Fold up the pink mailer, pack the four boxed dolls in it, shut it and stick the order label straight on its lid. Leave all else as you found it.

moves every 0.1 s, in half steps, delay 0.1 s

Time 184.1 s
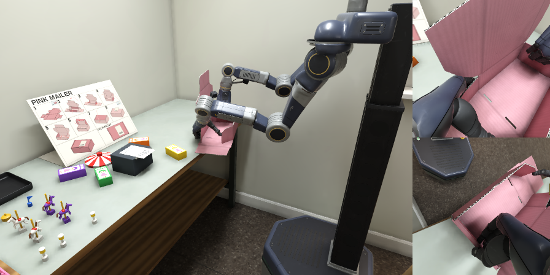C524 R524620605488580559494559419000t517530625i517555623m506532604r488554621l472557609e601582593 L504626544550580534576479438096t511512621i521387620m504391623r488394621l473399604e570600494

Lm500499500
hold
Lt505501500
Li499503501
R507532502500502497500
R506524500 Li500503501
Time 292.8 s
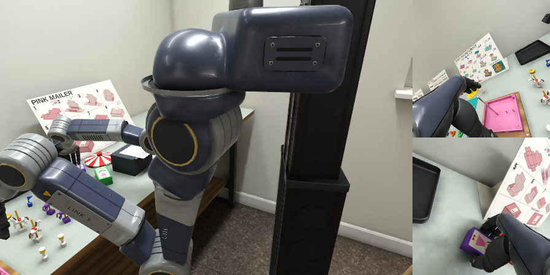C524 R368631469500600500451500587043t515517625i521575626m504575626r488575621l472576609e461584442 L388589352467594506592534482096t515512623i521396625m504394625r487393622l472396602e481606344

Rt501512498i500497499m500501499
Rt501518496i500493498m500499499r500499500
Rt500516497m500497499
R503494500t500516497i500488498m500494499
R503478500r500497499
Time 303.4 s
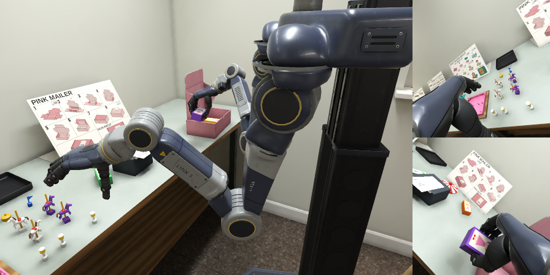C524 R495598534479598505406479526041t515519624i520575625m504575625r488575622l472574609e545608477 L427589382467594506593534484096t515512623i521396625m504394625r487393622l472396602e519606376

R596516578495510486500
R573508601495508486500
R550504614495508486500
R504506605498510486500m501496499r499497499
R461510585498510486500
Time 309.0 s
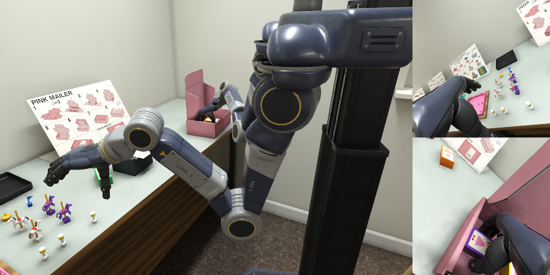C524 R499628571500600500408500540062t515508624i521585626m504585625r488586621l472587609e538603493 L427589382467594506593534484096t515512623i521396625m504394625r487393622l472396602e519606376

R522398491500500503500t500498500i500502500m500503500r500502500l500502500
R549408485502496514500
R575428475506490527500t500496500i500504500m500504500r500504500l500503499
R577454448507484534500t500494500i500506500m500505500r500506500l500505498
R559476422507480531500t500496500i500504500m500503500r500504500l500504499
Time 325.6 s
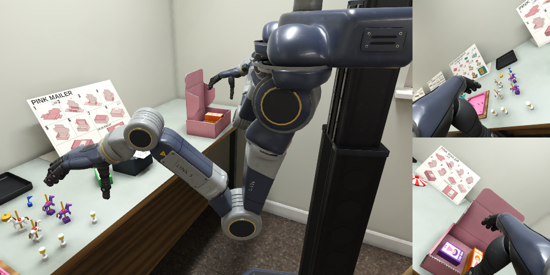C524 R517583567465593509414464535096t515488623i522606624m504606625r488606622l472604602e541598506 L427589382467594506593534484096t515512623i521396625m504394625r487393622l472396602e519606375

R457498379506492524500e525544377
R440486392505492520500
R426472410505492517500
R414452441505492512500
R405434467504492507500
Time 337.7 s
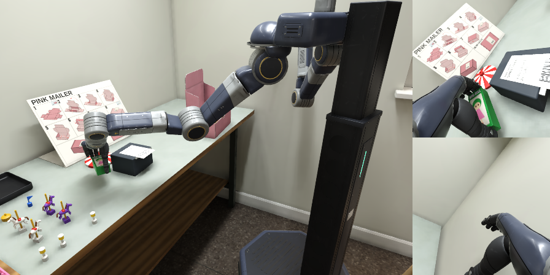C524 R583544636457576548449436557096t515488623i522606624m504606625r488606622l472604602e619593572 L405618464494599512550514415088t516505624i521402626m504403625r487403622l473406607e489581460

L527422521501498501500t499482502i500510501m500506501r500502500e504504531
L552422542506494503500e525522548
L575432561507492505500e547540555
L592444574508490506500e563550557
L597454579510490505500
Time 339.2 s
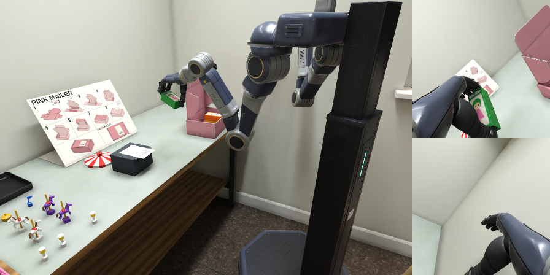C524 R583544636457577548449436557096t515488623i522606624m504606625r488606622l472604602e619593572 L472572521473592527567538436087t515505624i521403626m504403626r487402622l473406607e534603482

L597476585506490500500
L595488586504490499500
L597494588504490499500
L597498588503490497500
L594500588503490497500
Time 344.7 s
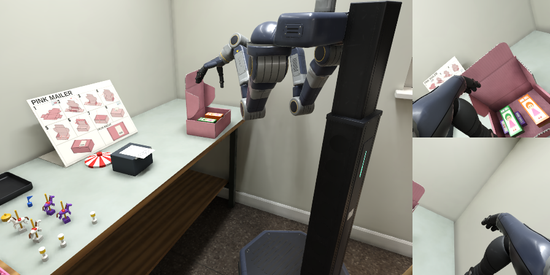C524 R566557622462583542445444562096t515488623i522606624m504606625r488606622l472604602e615600560 L508571573486599507590515458096t515512623i521394624m504394626r487393622l472395602e548585510

R420560424489500491500 L469522407504520507500e497556435
R418560428489498491500 L421534410504520507500e473556429
R422558433491498490500 L400534420504518507500
R436548445492500491500 L396534424505516506500
R454538455493500495500 L399534425505516506500
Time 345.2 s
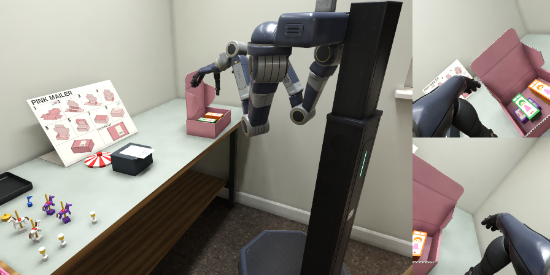C524 R545574602471590533440456567096t515488623i522606624m504606625r488606622l472604602e613605547 L498575551482597514580523444096t515512623i521394624m504394626r487393622l472395602e547598495

R476520473 L400532426504514507500
R493506490499500499500 L400530426504514507500
L404530431505516506500
L409530436505514506500
L423524446505512506500
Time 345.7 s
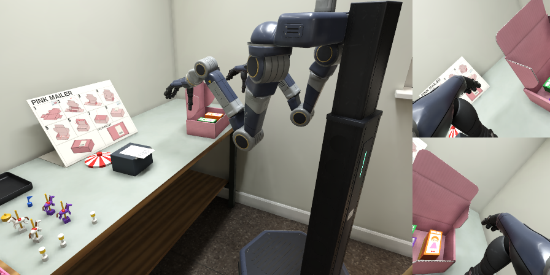C524 R538580596473592530439460568096t515488623i522606624m504606625r488606622l472604602e612605545 L470584531479596521569530434096t515512623i521394624m504394626r487393622l472395602e539604482

R501498499 L440518455504510504500
L467510473501504504500
hold
hold
L504498502500500500500
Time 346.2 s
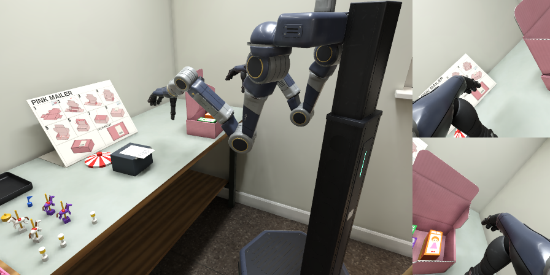C524 R538580596473592530439460568096t515488623i522606624m504606625r488606622l472604602e612605545 L456589522477594525563534430096t515512623i521394624m504394626r487393622l472395602e534604479

hold
hold
R501498499
L503500500
hold
hold
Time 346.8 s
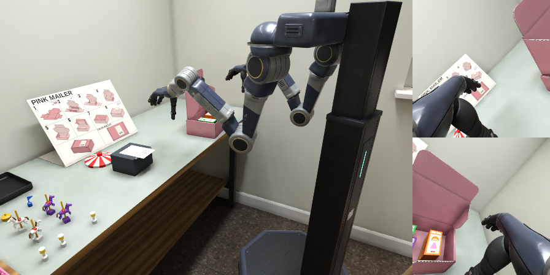C524 R538580596473592530439460568096t515488623i522606624m504606625r488606622l472604602e612605546 L456589522477594525563534430096t515512623i521394624m504394626r487393622l472395602e534604479

hold
R501494499 L501494499
R501480499e501482501 L503480500e499482499
R501464499e503464500 L501464499e500464497
R501454499e500456500 L501454499e499456499
R503456497e499458501 L503454497e497458503
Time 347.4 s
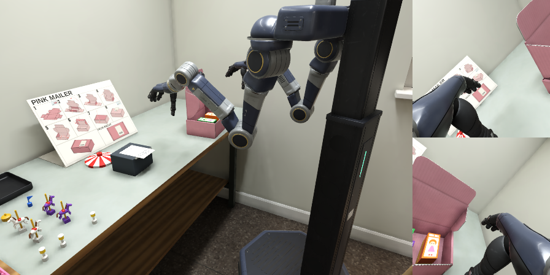C524 R538574596473592530439460568096t515488623i522606624m504606625r488606622l472604602e611601546 L456583523477594525563534430096t515512623i521394624m504394626r487393622l472395602e534600479

R501462499e501460499 L501460499e500460500
R503476500e503472497 L500476500e503472497
L501492499
R501498499
hold
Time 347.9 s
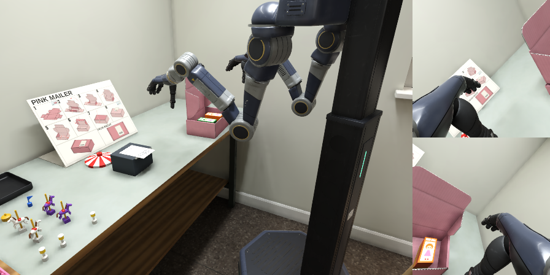C524 R538568596473592530439460568096t515488623i522606624m504606625r488606622l472604602e612593545 L456577522477594525563534430096t515512623i521394624m504394626r487393622l472395602e534592479

hold
hold
B501498501
B506490504
B512479508
B519468513
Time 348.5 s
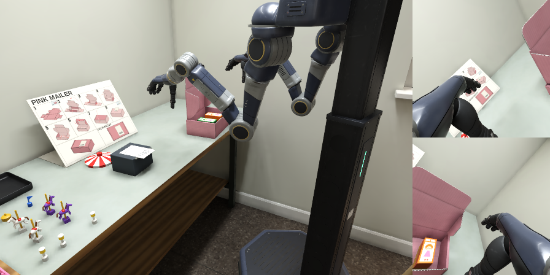C524 R538567597473592530438460568096t515488623i522606624m504606625r488606622l472604602e612593548 L456576523477594525564534431096t515512623i521394624m504394626r487393622l472395602e535592481

B525459517
B529452519
B531449520
B531448521
B530450521
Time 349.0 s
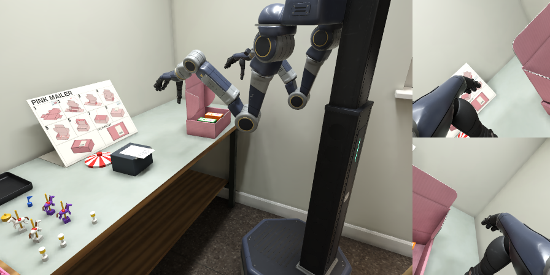C524 R538568620471592528434460564096t515488623i522606624m504606625r488606622l472604602e615593574 L461576541476594523568534434096t515512623i521394624m504394626r487393622l472395602e542592502

B528454519
B524461516
B518471512
B511482508
B504492503
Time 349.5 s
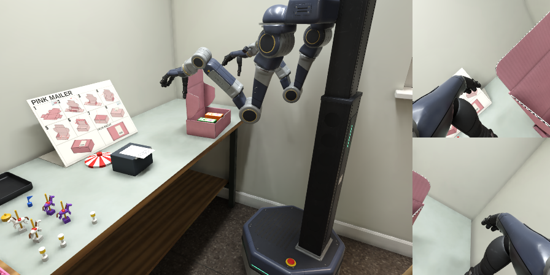C524 R536568642469592526430460560096t515488623i522606624m504606625r488606622l472604602e615593601 L465576558474594521572533439096t515512623i521394624m504394626r487393622l472395602e548592524

hold
hold
hold
hold
hold
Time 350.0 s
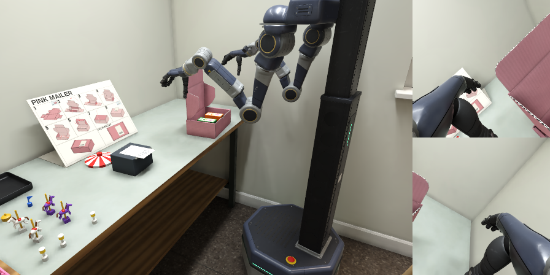C524 R536567642469592526430460559096t515488623i522606624m504606625r488606622l472604602e616593603 L465576557474594522572534440096t515512623i521394624m504394626r487393622l472395602e548592526

hold
hold
hold
hold
hold
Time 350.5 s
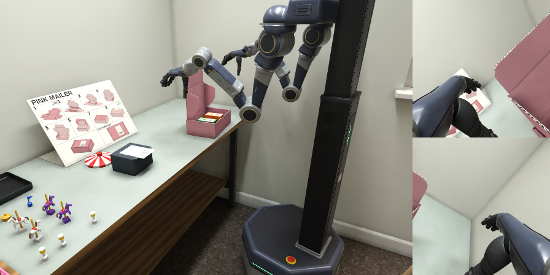C524 R536567642469592526430460559096t515488623i522606624m504606625r488606622l472604602e616593603 L465576558474594522572534440096t515512623i521394624m504394626r487393622l472395602e548592526

Rr500499500
Ri501500500m501500500r500480501l501492504
Ri502500500m502501500r501448487l503463506
Rr502439457l507439486
Rr502461447l506449460
Rr502488462l504476456
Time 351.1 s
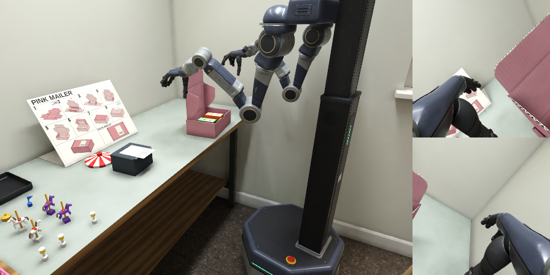C524 R535567643469592526430460559096t515488623i523606624m506607625r489543592l477550598e616593603 L465576558474594522572534440096t515512623i521394624m504394626r487393622l472395602e548592526

Rr501500485l501496475
hold
hold
Rl500500498
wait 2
Rl500500499
Rl500501499
Rt500503501i500497501m500496500 Lt500498501i500503501m500502500r500502500l500502501
R500486500t500502501i500498501m500498500l500501499 L496508493496510498500
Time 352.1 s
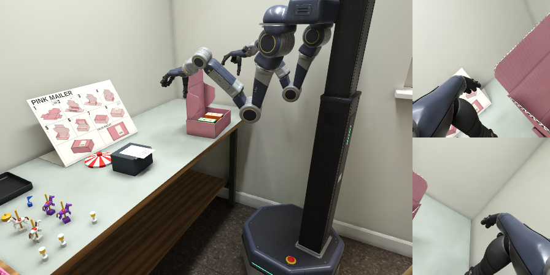C524 R535567643469592526430460559096t515488623i523606624m506607625r490540566l479538561e616593603 L465576558474594522572534440096t515512623i521394624m504394626r487393622l472395602e548592526

R494464503499498499500t500503501i500498501m500495500 L488522481492526497500t500496501i500499500m501500500r501500500l500499500
R488444505497494494500t500503501i500497501 L483530472489536494500t500501500i500503501r500503500l500502501
R484430506496494493500t500503501m501499500 L480532469489540494500t500495502i500507502m500503500r500506500l500504502
R473424495495492491500t500506500i500494500m501495500 L479530471489540494500t500496501i500503501r500503500l500502501
R461424476493490490500t500505500m500495500 L482530471489540494500i500500499m500504499r500503500l499500500
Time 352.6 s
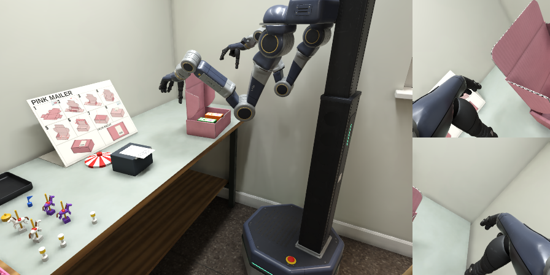C524 R533556644472593523427463558095t515492624i523602625m506601625r490540566l478539560e604586613 L462583553483597519556526421096t515509624i521400626m504396626r487398622l473401605e540589527

R448444452493490490500t500504500i500496500m500495500 L483532472488540492500t500497500i500498499m500504500r500503500l499500500
R441476432495490491500t500502500m500499500 L483532472488540492500i500500499m500505500r500504500l500501500
R437500422495492491500t500506501i500497501m500497500r500500499l500500499 L482532471489538494500i500503498m500506500r500504500l500501501
R438510421495492491500t500504500i500496500m500496500 L483532472489538494500t500499499m500505500r500504500
R440510419496492493500t500504500m500495500 L498532504488538492500t500493499i500493498m500505500r500504500l499502501
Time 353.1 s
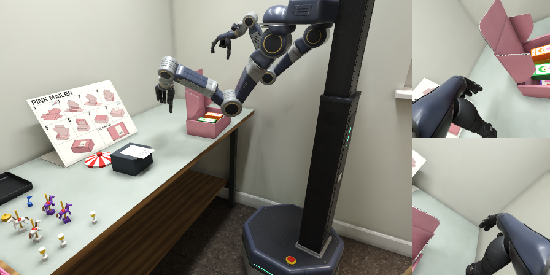C524 R516546628480597515418475552079t515500625i523595626m506595625r490540566l478539559e583571615 L456593545497599512520512403082t515503625i521407627m504405625r487404622l473405607e523582523

R440510419495492494500t500503499i500497499m500495500l501500500 L520530555489536491500t500496500i500489499m500505500r500504500l500503501
R440510422493492493500t500503500i501496500m500495500r500500501 L537530588491534490500t500495500m500505500r500504500l500503501
R441510424493492493500t500504500i501495500m500495500 L541530598491534487500t500495500m500505500r500505500l500504501
R440512422495492494500t500505500i500495500m500495500 L541532598491534487500t500490500m500505500r500505500l500508501
R438512421496490493500t500505500i500495500m500495500 L541534595492534488500t500491500m500505500r500505500l500508501
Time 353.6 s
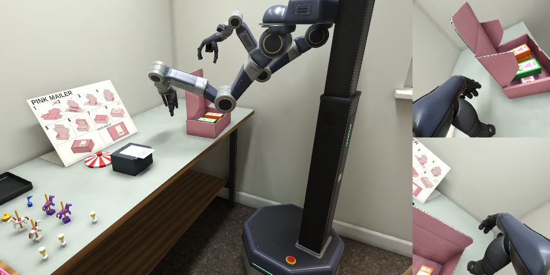C524 R501549608486599509414484547068t515505625i524588625m506588625r490540566l479539559e574565607 L462601559509600502490503401077t515496625i521396625m504412625r488410622l472409608e521579527

R445510425496492493500t500504500i500495500m500495500 L542544581493528490500t500497500m500505500r500505500l500505500
R451508431495494494500t500504500i500495500m500495500 L542558564496520493500t500498500m500505500r500505500
R457506441496494496500t500504500i500495500m500495500 L541562541497510497500t500500499i500501501m499500500r500497500l500494500
R464504452497494497500t500504500i500496500 L534556523500504500500t500494500i500505502m500501500l500493500
R477502466497496500500t500499500i500499500m500499500 L521536511t500498500i500507500m500501500r500503500l500503500
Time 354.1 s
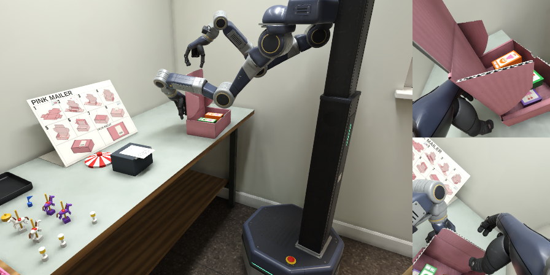C524 R485552588493600504410492542053t515512624i524580625m506580625r490540566l479539559e566557597 L473615579516598492467498406065t515488624i521397625m504419625r488416622l472415609e522577533

Rt500505500i500497500m500497500r500500499 L510514505i500512500r500505500l500505500
Rt500502500i500499500m500499500 L504500502i500510499r500505500
R504500502500500500500t500506499i500497499m500497499 Li500510500l500501500
Rt499500500i500501500m500501500 Li501500500l500501500
R503498500t500499500i500501500 Lt500493499i500501500m500502499
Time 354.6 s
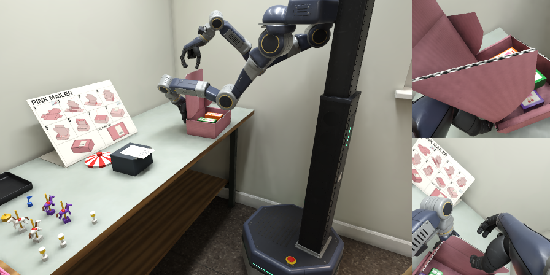C524 R482553584494600503409493540045t515517624i524577625m506576625r490540566l479539559e564555594 L475620580516598493467499406055t515486624i521412625m504420625r488419622l473416609e525579533

Lt500501500i500504500m500501500
Lt500502500i500505500
R504496504 Li500505500
Lt500498500i500501500
R504498502 Lt500501500i500503500m500499500
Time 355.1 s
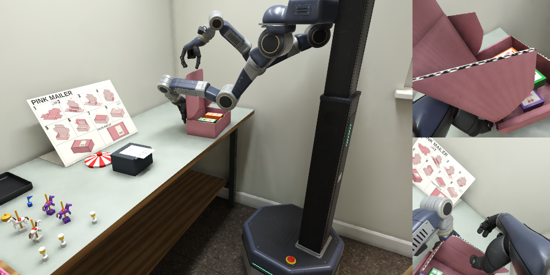C524 R482553584494600503409493540047t515516624i524578625m506577625r490540566l479539559e564554594 L475620580516598493467499406052t515486624i521417625m504421625r488419622l473417609e525579533

Lt500501500
hold
R503502500t500501500 L504496499
R503512503t500505500i500498500m500498500 L506496500
R503522506t500504500i500496500m500496500 L508498500
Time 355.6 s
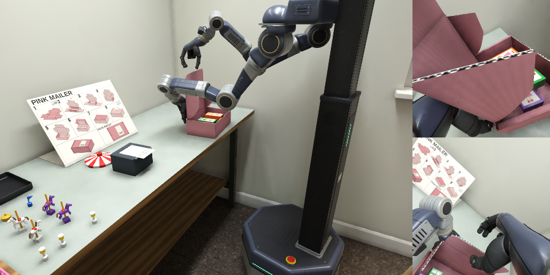C524 R482553584494600503409493540046t515516624i524578625m506577625r490540566l479539559e565555594 L475620580516598493467499406051t515486624i521420625m504420625r488419622l473417609e525579533

R503530506t500504500i500495500m500495500 L508500500
R503534506i500499500m500499500e512518510 L508498500
R503532503t500507499i500498500m500497499r500500498l500500499e511516512 L508498500
R501528501t500504500i500496500m500496500r500500501l500500501 L508498500
R501522501l500500501
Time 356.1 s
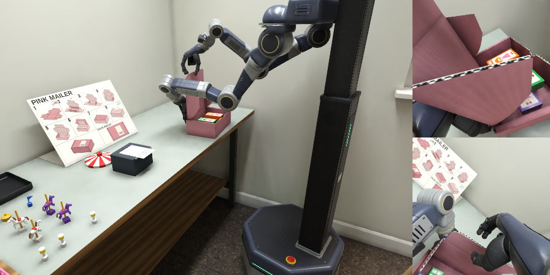C524 R481563585494600503409493540032t515525624i524572625m506571625r490540565l479539559e568560596 L477620580516598493467499406051t515486624i521420625m504420625r488419622l473417609e526580532

R503518500i500499500m500500501r500500501
R503508500t500506499i500498500m500498500r500500499l500500499
Rt500502500i500499500m500499500r499500500l500500499
Rt500505499i500497500m500496499r500500499l500500499
Rt500502500i500496500m500495500r500500501l500500501
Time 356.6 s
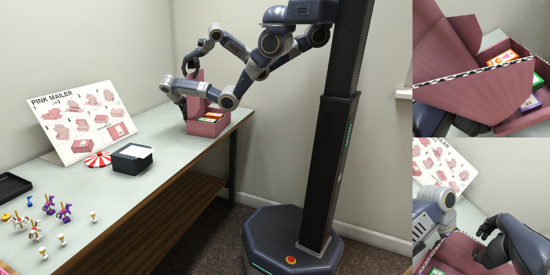C524 R481565585494600503409493540026t515528624i524569625m506569625r490540566l479539559e569561596 L477620580516598493467499406051t515486624i521420625m504420625r488419622l473417609e526580532

Ri500496500
Rt500502501i500496500m500496500 Lt501500500
Ri500496500m500495500
Rt499503500i500496500m500495500
Rt499505500i500495500m500495500
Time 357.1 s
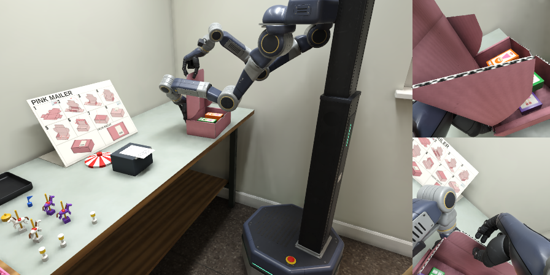C524 R481565585494600503409493540016t516531625i524562625m506561625r490540567l479539560e569561596 L477620580516598493467499406051t515486624i521420625m504420625r488419622l473417609e526580532

Ri500495500m500495500
Rt500505500i500495500m500495500
Rt500503500i500495500m500495500
Rt500499500i500495500m500495500
Rt500499500i500495500
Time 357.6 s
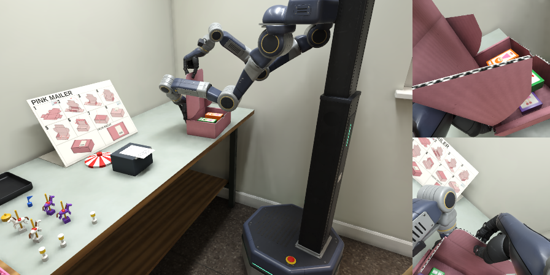C524 R481565585494600503409493540003t515536625i524555626m506553625r490540567l479539560e569561596 L477620580516598493467499406051t515486624i521420625m504420625r488419622l473417609e526580532

Rt500505498i499499499m500499499r500500499l500500499
Rt501511497i499499498m500498498r500500497l500500497
Rt501513496i499498498m500497497l501500497
R517500495504500510500i499496498m499495497r500500497
R538500485509500522500t501509497r500500497l501501497 Lt499500500
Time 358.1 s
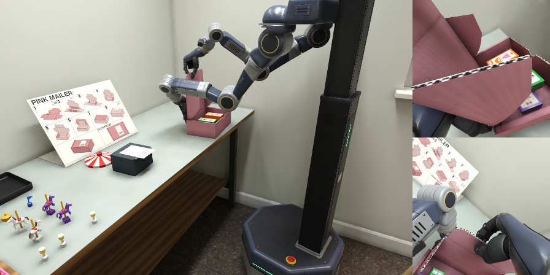C524 R482565585491599504409490540000t515539624i523553624m506553625r490540563l479539557e570563597 L477620580516598493467499406051t516486624i521420625m504420625r488419622l473417609e526580532

R552502480513500529500r500500497
R555504480514500533500r500500497l500500498
R553508478514500533500r500500497l500500498
R552514480513500532500
R551518478514500530500r500501497l500501498
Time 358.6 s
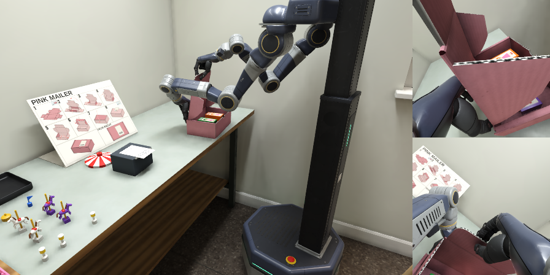C524 R495567580462591517417458537000t515539624i523553624m506553625r491540559l479540553e586581597 L477620580516598493467499406051t515486624i521420625m504420625r488419622l473417609e526580532

R549520480514500530500
R549522480514500533500
R548526481514502533500t500508497r499501499l500501499
R546532482514502530500
R546536482514500530500
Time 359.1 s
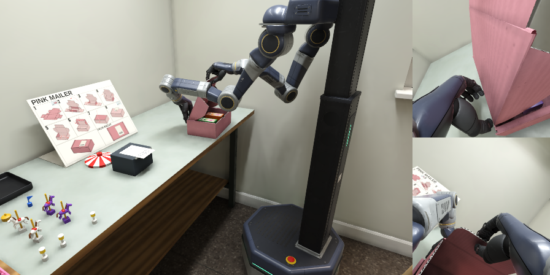C524 R505571575439574527432433531000t515539624i523553624m506553625r490541557l478541551e605591595 L477620580516598493467499406051t515486624i521420625m504420625r488419622l473417609e526580532

R548542481514500530500m500494497r500502499
R550548481514500530500
R550554481514502530500
R546558482513502529500
R542562481513500526500
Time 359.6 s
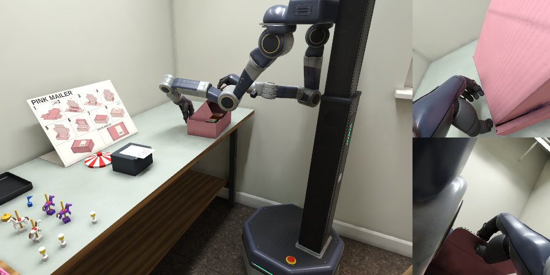C524 R518582570421550536455413521000t515539623i523553624m506553625r490543556l478542551e634597589 L477620580516598493467499406051t515486624i521420625m504420625r488419622l473417609e526580533

R538566482512500525500
R533568483510500520500
R530570486508498517500
R526570490506498516500
R520572492508500515500
